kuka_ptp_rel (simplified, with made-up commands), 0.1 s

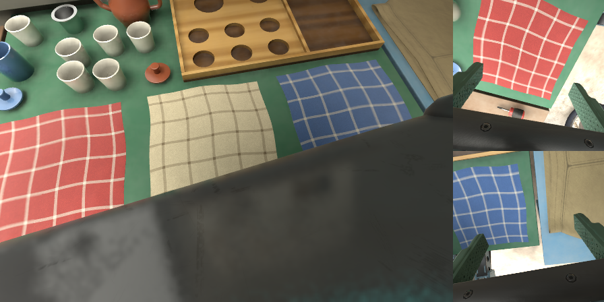R joints 45 117 5 106 120 -97 17, 383 -485 1026, 0 0 -100, 0 -100 0, 110. L joints 138 54 -74 123 113 -108 -17, 400 236 982, 0 0 -100, -100 1 0, 110. Torso joints 291. Base. Head -17 69. Camera 203 -17 1165, 34 -11 -93, -30 -95 0

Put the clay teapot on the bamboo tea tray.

R: PTP_REL {A1 -0.06, A2 0.10, A3 0.10, A4 0.08, A5 0.08, A6 0.03, A7 0.11}
L: PTP_REL {A1 -0.04, A2 0.16, A3 0.02, A4 0.03, A5 -0.02, A6 0.01, A7 -0.12}
SET_base({forward 2.7, left -13.6, turn_left -0.91})
